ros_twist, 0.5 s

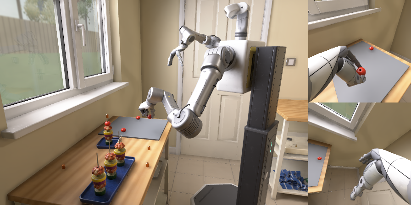R 559 -59 430, 0 0 -100, 100 0 0, 104, tips 9 -10 133, 25 112 135, 7 113 135, -11 113 131. L 484 310 115, 9 -42 -90, -98 -20 -1, 15, tips 15 -27 134, 17 -68 135, 7 -49 68, -11 -46 60. Base. Camera -397 1192 536, 67 -70 -26, -73 -69 -1

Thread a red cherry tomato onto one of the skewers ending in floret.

right_twist: {linear: {x: 0.000, y: 0.000, z: 0.000}, angular: {x: 0.00, y: 0.00, z: 0.00}}
right_gripper: {position: 0.104}
right_thumb: {thumb_x: 0.000, thumb_y: 0.000, thumb_z: 0.000}
right_index: {index_x: 0.000, index_y: 0.000, index_z: 0.000}
right_middle: {middle_x: 0.000, middle_y: 0.000, middle_z: 0.000}
right_ring: {ring_x: 0.000, ring_y: 0.000, ring_z: 0.000}
left_twist: {linear: {x: -0.144, y: 0.191, z: 0.038}, angular: {x: 0.00, y: 0.01, z: 0.54}}
left_gripper: {position: 0.000}
left_thumb: {thumb_x: 0.000, thumb_y: 0.000, thumb_z: 0.000}
left_index: {index_x: 0.000, index_y: 0.000, index_z: 0.000}
left_middle: {middle_x: 0.000, middle_y: 0.000, middle_z: 0.000}
left_ring: {ring_x: 0.000, ring_y: 0.000, ring_z: 0.000}
cmd_vel: {linear: {x: 0.000, y: 0.000}, angular: {z: 0.000}}
